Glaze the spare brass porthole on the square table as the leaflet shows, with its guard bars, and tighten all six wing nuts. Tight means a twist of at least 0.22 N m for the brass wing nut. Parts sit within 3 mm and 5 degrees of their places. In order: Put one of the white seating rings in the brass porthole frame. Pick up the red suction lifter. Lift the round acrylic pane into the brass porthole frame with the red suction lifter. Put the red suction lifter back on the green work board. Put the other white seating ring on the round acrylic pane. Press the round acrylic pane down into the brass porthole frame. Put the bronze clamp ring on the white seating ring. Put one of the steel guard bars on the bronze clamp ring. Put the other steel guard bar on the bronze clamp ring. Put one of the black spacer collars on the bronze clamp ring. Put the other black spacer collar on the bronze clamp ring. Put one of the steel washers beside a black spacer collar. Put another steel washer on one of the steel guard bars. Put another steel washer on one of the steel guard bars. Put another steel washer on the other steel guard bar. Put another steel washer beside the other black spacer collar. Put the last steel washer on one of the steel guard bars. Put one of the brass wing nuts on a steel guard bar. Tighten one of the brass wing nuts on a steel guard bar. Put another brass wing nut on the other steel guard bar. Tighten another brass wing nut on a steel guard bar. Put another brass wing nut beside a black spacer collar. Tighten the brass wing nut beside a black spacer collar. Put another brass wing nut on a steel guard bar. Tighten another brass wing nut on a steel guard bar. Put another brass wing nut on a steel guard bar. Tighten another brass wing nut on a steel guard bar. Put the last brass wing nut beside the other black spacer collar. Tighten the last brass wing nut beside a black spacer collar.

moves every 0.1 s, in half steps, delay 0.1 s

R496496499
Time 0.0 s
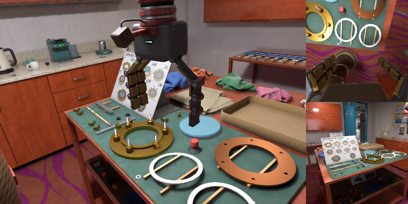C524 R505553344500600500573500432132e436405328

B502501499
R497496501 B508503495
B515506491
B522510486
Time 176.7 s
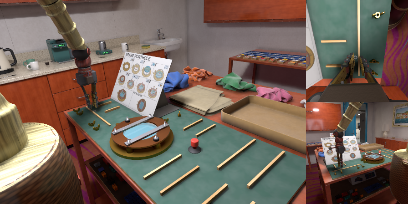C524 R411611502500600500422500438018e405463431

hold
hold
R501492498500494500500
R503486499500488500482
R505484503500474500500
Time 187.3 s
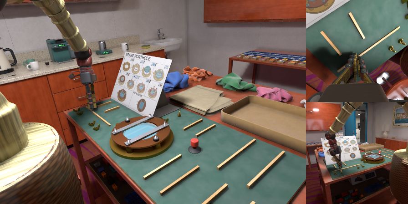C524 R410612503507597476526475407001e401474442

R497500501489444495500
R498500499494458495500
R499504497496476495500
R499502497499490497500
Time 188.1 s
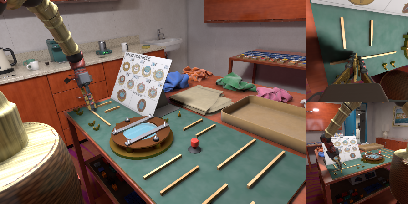C524 R409614503522594474559466426001e396477444

hold
R499498497500500500519
hold
hold
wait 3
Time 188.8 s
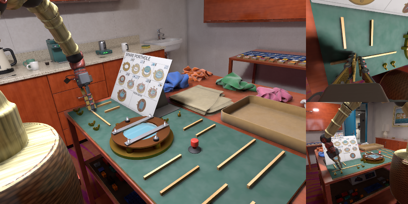C524 R409615503522594473559466427015e396477444

hold
hold
hold
hold
R499492497502496501500
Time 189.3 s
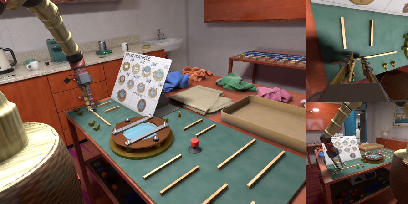C524 R409614503522594473559466427024e396477444

R498486499503488504500
R497482501507474508500
R497480501512460511500
R496480498514442516500
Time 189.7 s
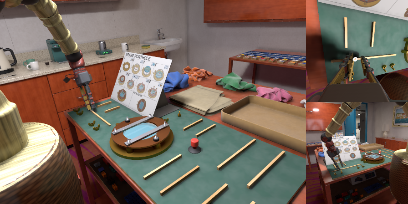C524 R409612504521596480570471434025e396472440

R496482498511426522500
R498486499509416522500
R498490495506412523500
R499490493502408519500
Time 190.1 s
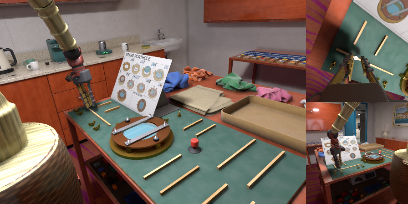C524 R408610504512599497597488481025e400463433

R500490491499408515500
R498494490496416512500
R500494491498430508500
R500494491498448504500
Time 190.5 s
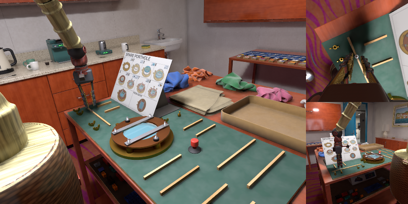C524 R408609503501600501590499544025e403461431

R501496494499466502500
R500496496499482502500
R500496496500494500500
hold
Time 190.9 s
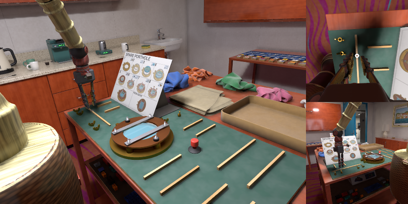C524 R408609502499600500578501563025e403461431

hold
hold
R498506499
R498516499
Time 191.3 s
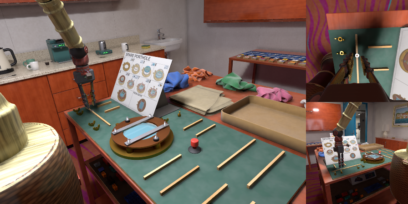C524 R408609502500600500578500562025e403461432

R498526499
R500526500500500500487
R501522498
R501512498
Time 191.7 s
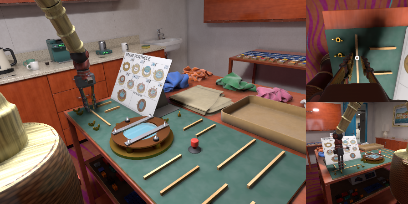C524 R408615502500600499578501562025e403465434

hold
hold
hold
R499498497
hold
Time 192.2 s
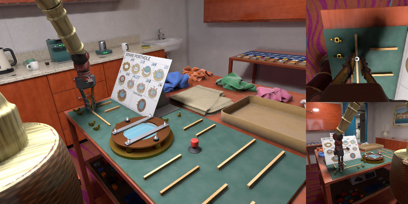C524 R408616502500600500578500562014e403466435

hold
hold
R503486495500502500500
R510472489500506500500
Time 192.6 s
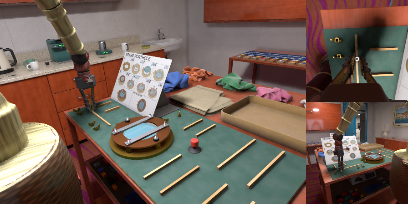C524 R408616502500600500578500562013e404466434

R528456476501516498500
R548446464500526500500
R568444450500534500500
R583448439500542500500
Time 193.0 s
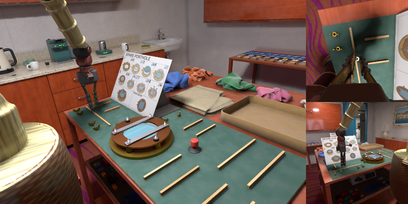C524 R416607497500600500586500550013e406459429

R594458431498544499500
R597466428498546499500
R598474427498546499500
R600476428498546499500
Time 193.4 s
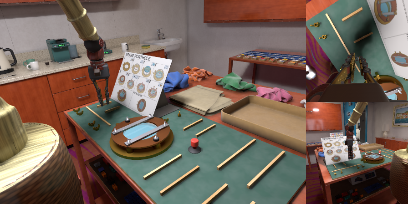C524 R436599482500600500598500519013e416451418

R601480426498544499500
R601484426498544499500
R601488426498546499500
R601490426498546499500
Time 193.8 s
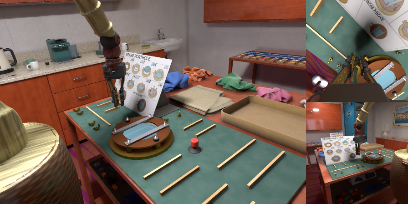C524 R460596465499600500598501481013e428446406

R602492424499546497500
R602496424497546496500
R602498424496546498500
R601500426498544499500
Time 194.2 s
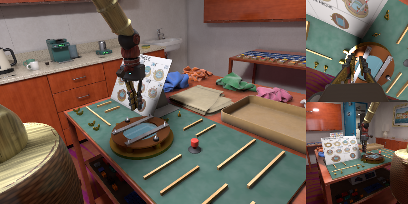C524 R479595451499600500588501453013e435445400

R598506427499544497500
R594510431499542497500
R576512444499534497500
R554516460498524499500
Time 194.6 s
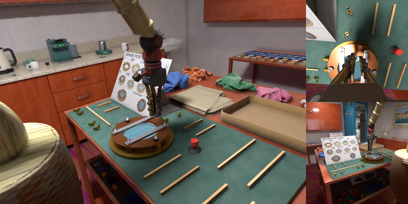C524 R501597435499600501567501426013e449448392

R532514478498512499500
R514510489499506497500
R503504495
R499500497
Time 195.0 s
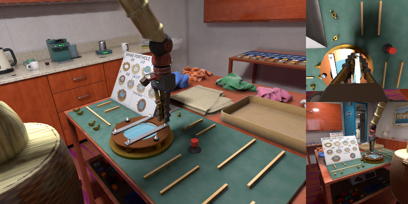C524 R506600432499600500562500422013e452450392

R498498499
hold
hold
hold
R499500497
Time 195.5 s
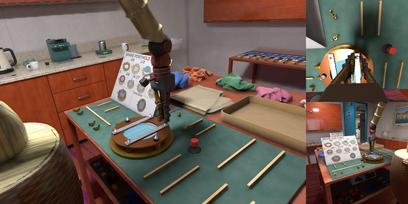C524 R506600432500600500562500422013e452450392

R499502497
R499504497
R499506497
R499510497
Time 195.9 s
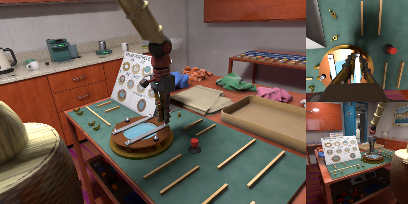C524 R506602432500600500562500422013e452451393

R499512497
R499510497
R499508497
hold
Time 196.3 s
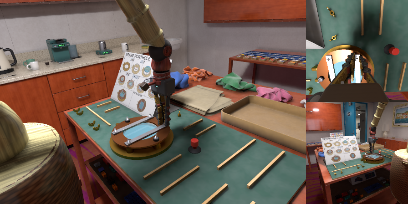C524 R506605432500600500562500422013e454452394

hold
R501498498500498500510
hold
hold
hold
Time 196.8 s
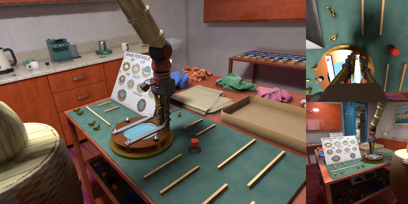C524 R506605432500600500563500422014e454453394

hold
hold
hold
hold
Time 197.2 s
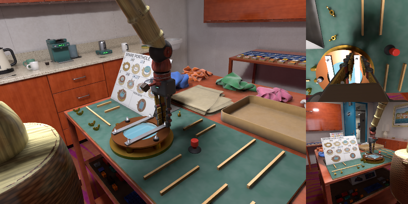C524 R506605432500600500563500422024e454453394

R497488496
R498480499500502500500
R500470509500510500500
R501468521500520500504
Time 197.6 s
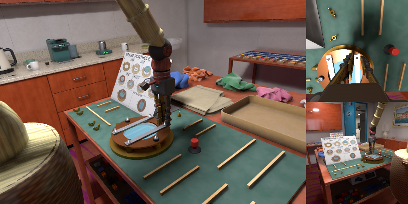C524 R506602433500600500562500421024e452451393

R500470540500538500500
R499478560500556500500
R498496578500572500500
R499514585500582500500
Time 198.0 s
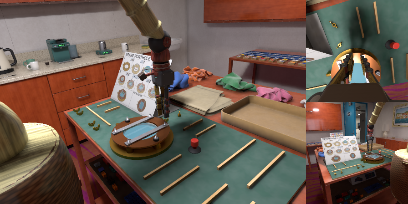C524 R506597443500600499532499405026e451452399

R498528578502578501500
R499530563503568499500
R499526538503550499500
R499518520503532499500
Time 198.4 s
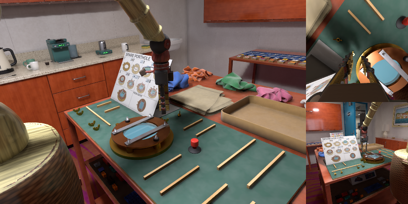C524 R506604459500600499479499402028e454460408

R499510506503516499500
hold
hold
hold
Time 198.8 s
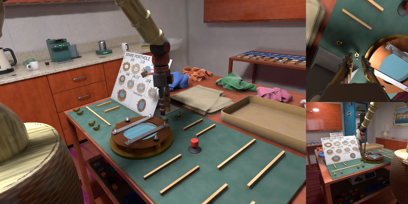C524 R506606461500600500469500405028e454461409

R501510498500498500500
R504524497500496500500
R504538497500494500500
R504542497503494499472
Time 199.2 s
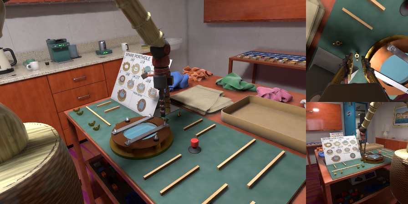C524 R506610461500600499471499404028e456465411

R502534496
R500518496
R501504498
R499500497500500500500
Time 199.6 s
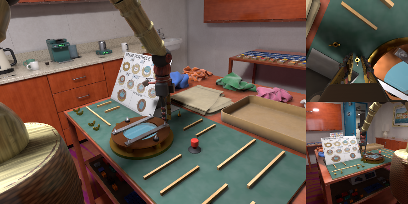C524 R507617461500600500473500404021e458468412

hold
hold
hold
hold
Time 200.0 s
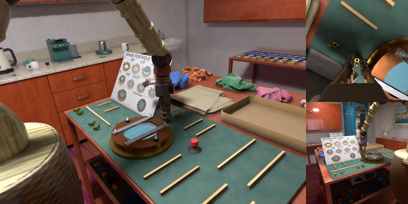C524 R507617461500600500473500404014e458468412

R499488497
R499476497
R499460497500496500500
R497448496500490500500
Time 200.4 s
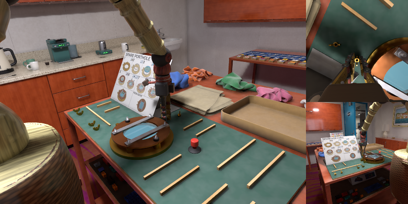C524 R507615461500600500473500404014e457467411

R496438495500474500500
R490434493500454500500
R481436488499432502500
R472442484499416502500
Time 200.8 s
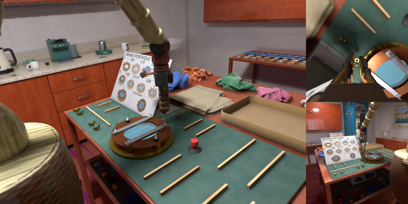C524 R505602460500600501499501400014e451456406

R464456479499406502500
R456468475498402499500
R455488475498404499500
R456504475499412502500
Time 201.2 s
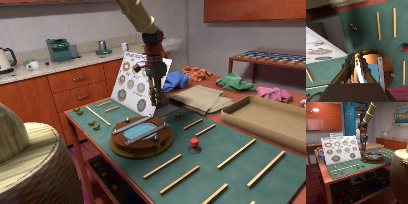C524 R497594456501600500564500423014e444449402

R467518481499432502500
R480520487500452500500
R490516493500474500500
R496510495500490500500
